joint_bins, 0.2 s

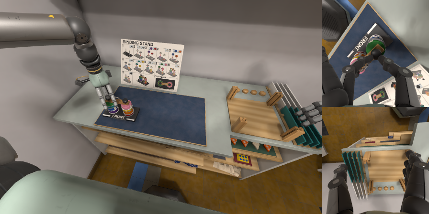R joints -20 129 12 96 -73 35 23, 472 -505 240, 0 0 -100, 0 100 0, 126, tips 0 -75 145, 23 74 147, 0 74 147, -23 74 147. L joints 131 52 -137 101 -73 21 -9, 520 378 149, 0 -1 -100, 78 63 0, 10, tips 0 16 145, 23 -102 129, 0 -12 146, -23 -103 129. Torso joints 674. Base. Head 12 50. Camera 129 13 596, 63 13 -77, 20 -98 0

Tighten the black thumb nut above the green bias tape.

128 127 128 128 128 127 128 255 128 128 128 128 128 128 128 128 128 128 128 128 131 127 122 129 133 130 49 35 128 128 128 128 128 128 128 127 127 128 128 128 129 128 128 128 128 128
